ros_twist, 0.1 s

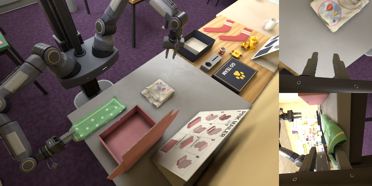R 442 -341 31, 0 99 -10, 0 -10 -99, 38. L 508 343 212, 0 1 -100, -77 -64 0, 31. Base. Camera 867 -265 832, -39 39 -83, 68 73 2

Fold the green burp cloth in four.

right_twist: {linear: {x: -0.003, y: 0.012, z: -0.006}, angular: {x: 0.05, y: 0.01, z: 0.00}}
right_gripper: {position: 0.030}
left_twist: {linear: {x: 0.000, y: 0.000, z: 0.000}, angular: {x: 0.00, y: 0.00, z: 0.00}}
left_gripper: {position: 0.031}
cmd_vel: {linear: {x: 0.000, y: 0.000}, angular: {z: 0.00}}
